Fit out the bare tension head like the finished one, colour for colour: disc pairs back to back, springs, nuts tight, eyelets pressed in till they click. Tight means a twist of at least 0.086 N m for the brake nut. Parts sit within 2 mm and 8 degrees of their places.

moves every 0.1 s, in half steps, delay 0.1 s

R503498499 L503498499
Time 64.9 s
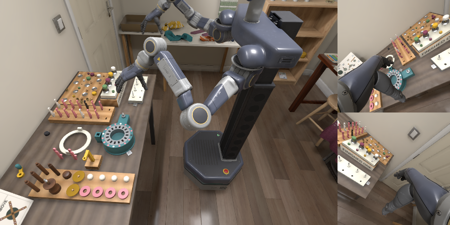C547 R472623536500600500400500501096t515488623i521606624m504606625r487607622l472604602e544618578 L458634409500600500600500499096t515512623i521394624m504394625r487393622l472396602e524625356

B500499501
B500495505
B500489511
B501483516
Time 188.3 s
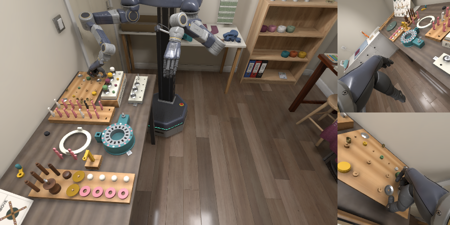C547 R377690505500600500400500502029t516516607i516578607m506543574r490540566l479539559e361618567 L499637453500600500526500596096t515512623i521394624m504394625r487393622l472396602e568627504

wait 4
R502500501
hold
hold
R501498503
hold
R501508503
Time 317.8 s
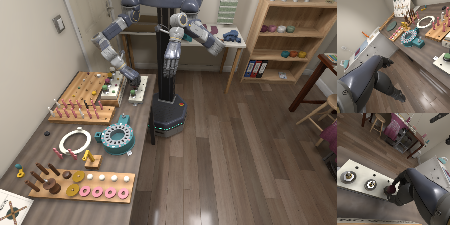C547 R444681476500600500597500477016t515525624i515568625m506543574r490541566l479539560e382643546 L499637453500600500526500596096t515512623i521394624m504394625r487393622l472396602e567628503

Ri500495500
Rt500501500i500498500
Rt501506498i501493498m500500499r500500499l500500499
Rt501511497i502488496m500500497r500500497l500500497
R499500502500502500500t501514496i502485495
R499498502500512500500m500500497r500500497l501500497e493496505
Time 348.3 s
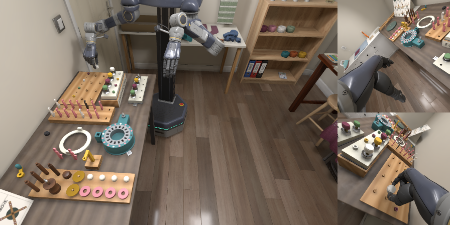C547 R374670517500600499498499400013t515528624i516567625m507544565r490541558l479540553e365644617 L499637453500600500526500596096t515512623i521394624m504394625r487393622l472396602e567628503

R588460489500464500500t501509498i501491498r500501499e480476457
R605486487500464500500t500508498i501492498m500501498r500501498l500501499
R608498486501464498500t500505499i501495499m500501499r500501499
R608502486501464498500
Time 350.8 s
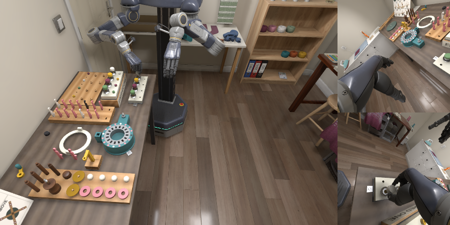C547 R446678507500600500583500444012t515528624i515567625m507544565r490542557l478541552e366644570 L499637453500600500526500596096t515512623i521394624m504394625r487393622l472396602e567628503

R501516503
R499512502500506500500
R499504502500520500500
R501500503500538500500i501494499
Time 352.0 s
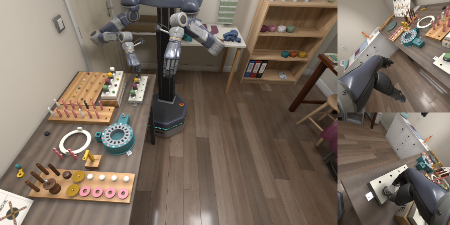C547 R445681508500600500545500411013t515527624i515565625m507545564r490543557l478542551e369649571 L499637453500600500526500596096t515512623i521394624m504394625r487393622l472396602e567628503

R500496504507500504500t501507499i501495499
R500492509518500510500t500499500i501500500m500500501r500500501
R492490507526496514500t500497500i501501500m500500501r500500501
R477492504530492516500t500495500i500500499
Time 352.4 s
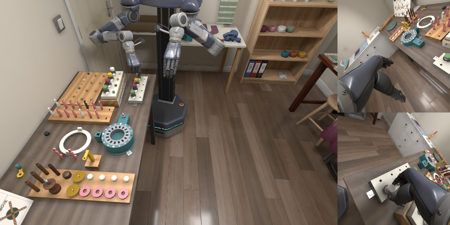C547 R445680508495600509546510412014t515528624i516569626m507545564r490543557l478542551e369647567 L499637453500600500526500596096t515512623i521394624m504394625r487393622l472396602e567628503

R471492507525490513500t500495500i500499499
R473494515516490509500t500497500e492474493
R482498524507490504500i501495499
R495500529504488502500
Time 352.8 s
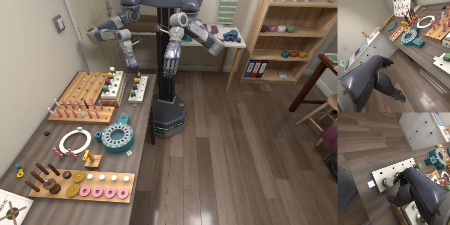C547 R439679510486596523550527418021t515523624i515573625m507545564r490543557l478542551e369639561 L499637453500600500526500596096t515512623i521394624m504394625r487393622l472396602e567628503

R510500531502488501500i501494499
R524500527500488500500
R533500518501488498500i501500501
R533500507500488500500i500503501
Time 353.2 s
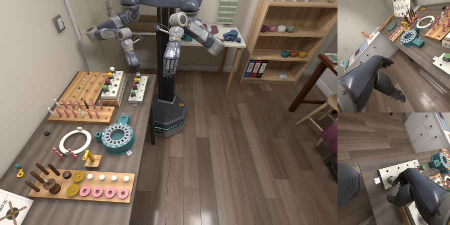C547 R441678516483596522556528422016t515523624i516564623m507545564r490543557l478542551e368639562 L499637453500600500526500596096t515512623i521394624m504394625r487393622l472396602e567628503

R526500494500488500500i500505501
R517500482500490500500i500506501
R504500472500490500500i499506501
R490500469500490500500i499506501
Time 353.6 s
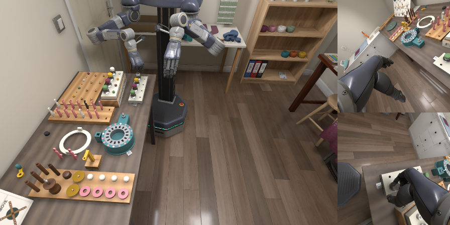C547 R447679514482596521563528428017t515523624i517566624m507545564r490543557l478542551e371639557 L499637453500600500526500596096t515512623i521394624m504394625r487393622l472396602e567628503

R475500470497490501500i498506501
R465502476499490502500e486492513
R462504490500492500500
R465502506500492500500i499496500
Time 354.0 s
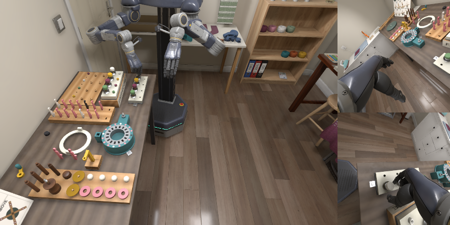C547 R442679508480596520569528433022t515523624i515575626m507545564r490543557l478542551e371638556 L499637453500600500526500596096t515512623i521394624m504394625r487393622l472396602e567628503

R476498519500490500500i500495500
R490498526500488500500i500495499
R502500529500488500500i501494499
R517500532500488500500
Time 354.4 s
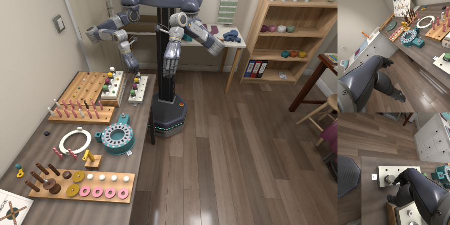C547 R437679511479596518573528438020t515523624i514569625m507545564r490543557l478542551e368638562 L499637453500600500526500596096t515512623i521394624m504394625r487393622l472396602e567628503

R529500530500488500500
R533502518502488501500i500505501
R530502503502490501500i500506501
R523502487500490500500i500507501
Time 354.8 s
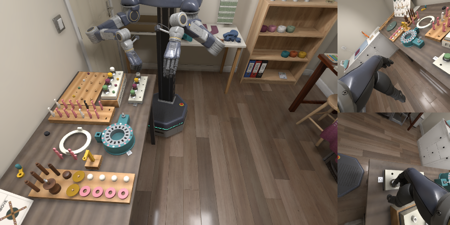C547 R443679515477596516579528445017t515523624i516564624m507545564r490543557l478542551e369639561 L499637454500600500526500596096t515512623i521394624m504394625r487393622l472396602e567628503

R512500475500490500500i500506501
R499500468500490500500i499507501e509488480
R486500463497490501500
R473502467499490502500
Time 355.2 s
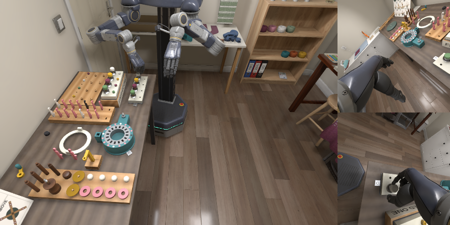C547 R445679510476596514583528452021t515523624i516573625m507545564r490543557l478542551e371638556 L499637453500600500526500596096t515512623i521394624m504394625r487393622l472396602e567628503

R466502479500490500500i499498500
R466500495500490500500i499496500
R474498511499490502500i500495500
R485498524499490502500i500495500
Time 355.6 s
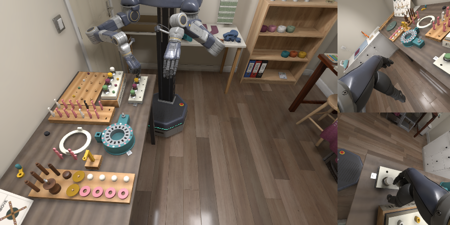C547 R439679506475596512586528458021t515523624i514573626m507545564r490543557l478542551e371637557 L499637453500600500526500596096t515512623i521394624m504394625r487393622l472396602e567628503

R494500531500490500500
R507502538501488498500i501496499
R519500536501488498500
R529500525500488500500i501504500
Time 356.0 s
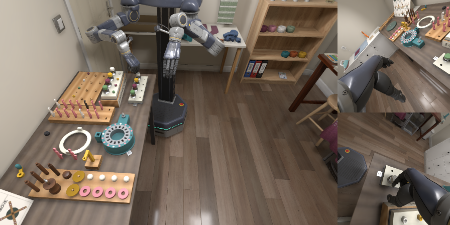C547 R437679512474596510590528465017t515523624i515564624m507545564r490543557l478542551e368638561 L499637453500600500526500596096t515512623i521394624m504394625r487393622l472396602e567628503

R531502510502488501500i501505501
R527502492502490501500i500506501e514492471
R521500479500490500500
R510500469498490499500i499505501
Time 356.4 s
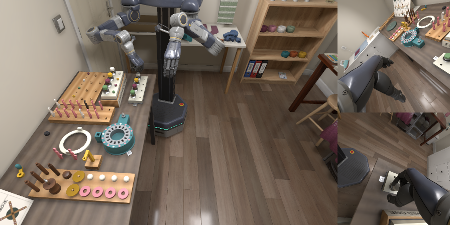C547 R444679513473596508592528473018t515523624i517567624m507545564r490543557l478542551e371638557 L499637453500600500526500596096t515512623i521394624m504394625r487393622l472396602e567628503

R496498461497490501500
R482500463499490502500i498501500
R473502474500490500500i499497500
R468500487500490500500
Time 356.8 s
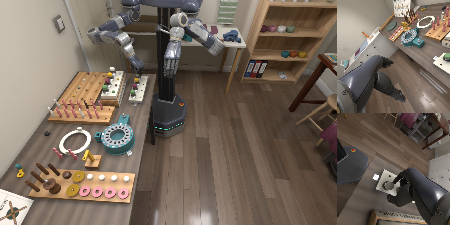C547 R443679505473596506594528481022t515523624i515574625m507545564r490543557l478542551e373637553 L499637453500600500526500596096t515512623i521394624m504394625r487393622l472396602e567628503

R470498504499490502500i500495499
R476498519499490502500i500496499
R486498529500490500500i501496499
R496500537500490500500e489500517
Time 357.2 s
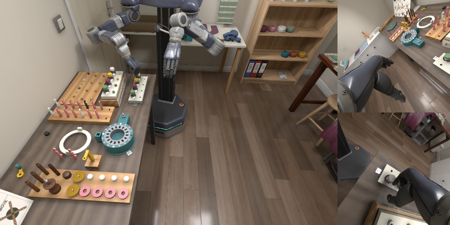C547 R437679506472596503595528487019t515523624i515568625m507545564r490543557l478542551e371637555 L499637453500600500526500596096t515512623i521394624m504394625r487393622l472396602e567628503

R509500537500488500500e492498510
R521500532500488500500i500504501
R529502518501488498500i500506501
R530502500500490496500i500505501
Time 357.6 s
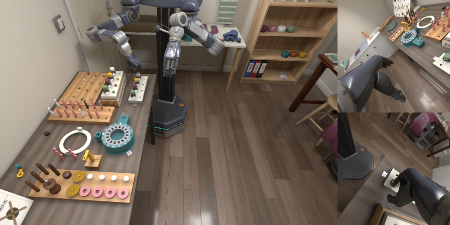C547 R439679513472596501596528496018t515523624i516566624m507545564r490543557l478542551e370637558 L499637453500600500526500596096t515512623i521394624m504394625r487393622l472396602e567628503

R524502486500490488500i500505501
R514502474499490477500i499506501
R510504469499492468500i498508502
R509508475499498465500i498506501
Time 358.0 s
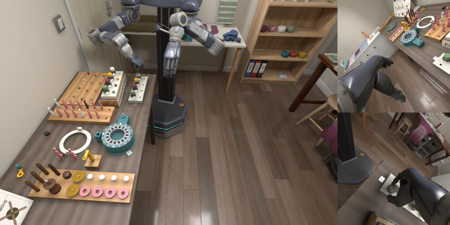C547 R444680510484599500599516504019t515523624i517570625m507545564r490543557l478542551e372641556 L499637454500600500526500596096t515512623i521394624m504394625r487393622l472396602e567628503

R508508490501502473500i498501500
R504502502501502487500i499498500m500499502r500499502l500499501
Rm500499505r500500503l501498505
R500498504m500500506r500498506l500499503
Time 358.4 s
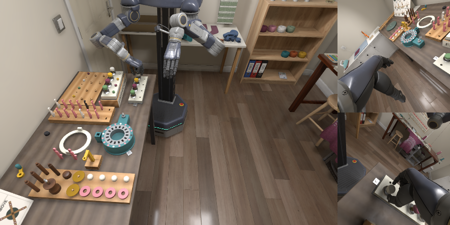C547 R446681508500600500600500504020t515523624i515572626m507544565r490542558l478541552e373648561 L499637453500600500526500596096t515512623i521394624m504394625r487393622l472396602e567628503

Rm500500506r500500504l501498503
Rt500504500i500493499m499500506r500499505l501499505
Rr500499504
Rt500504500i500494500m500500502
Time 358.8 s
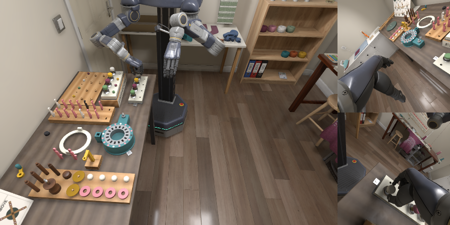C547 R446681508500600500600500504016t515525624i515568625m506544573r490541564l479539558e373648561 L499637453500600500526500596096t515512623i521394624m504394625r487393622l472396602e567628503

Rt500503500i500501500
Rt500504500i500501500
Rt500503499i501494498r500500499l500500499
Rt501508498i502488498m500500497r500500497l500500497
Rt501513496i502484496
R501500503500506500500m500500497r500500497l501501497
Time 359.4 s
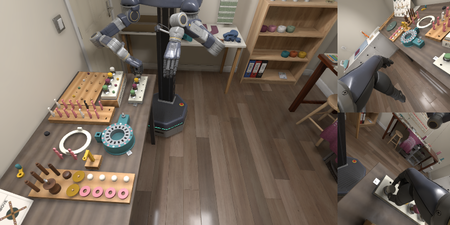C547 R446681508500600500600500504012t515528624i515566625m507544574r490540565l479539558e373648561 L499637453500600500526500596096t515512623i521394624m504394625r487393622l472396602e567628503

R501500503500518500500t501513497m500500497r500500497e492500514
R498500504500546500500m500500497r500500497l501501498
R498500504499578502500t502514496m500500497r500500497l500500498
R499500502499598502500t504514496m500500497l500500498
